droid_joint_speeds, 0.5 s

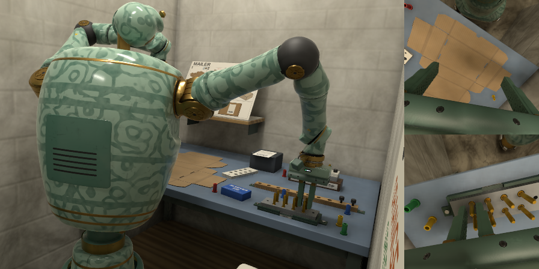R joints 61 132 -95 121 113 -55 17, 142 -574 852, 0 1 -100, 31 95 1, 17. L joints 140 11 -97 108 157 -97 121, 349 -15 1093, 0 0 -100, 0 100 0, 110. Torso joints 257. Base. Camera -804 -456 1203, 96 21 -18, 23 -97 7

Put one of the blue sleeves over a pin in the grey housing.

[-0.08, 0.11, 0.31, 0.07, 0.26, -0.23, 0.05, 0.75, 0.00, 0.00, 0.00, -0.01, 0.00, 0.00, 0.00, 0.00, -0.001, 0.000, 0.000, 0.000]
